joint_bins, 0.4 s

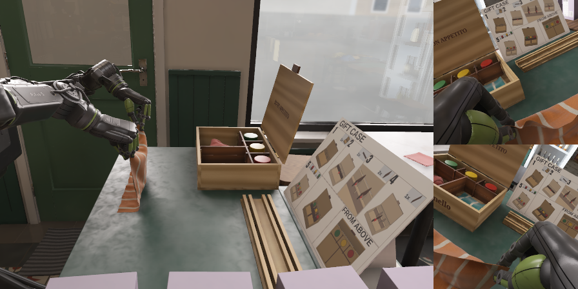R joints 122 37 -108 124 64 -59 97, 458 -34 984, 13 27 -96, 98 12 16, 0, tips 16 39 125, 19 53 126, 6 45 63, -10 43 56, -22 42 51. L joints 76 66 -57 127 70 -67 61, 459 176 986, 12 -36 -92, -98 10 -17, 0, tips 13 -39 125, 17 -50 125, 6 -45 62, -10 -43 56, -22 -42 51. Torso joints 310. Base. Camera 614 -832 1347, 9 92 -38, 100 -8 4

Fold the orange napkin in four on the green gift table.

117 125 124 116 118 135 124 0 128 128 128 128 128 128 128 128 128 128 128 128 128 128 128 120 121 123 115 119 137 121 0 128 128 128 128 128 128 128 128 128 128 128 128 128 128 128 128 128 128 128
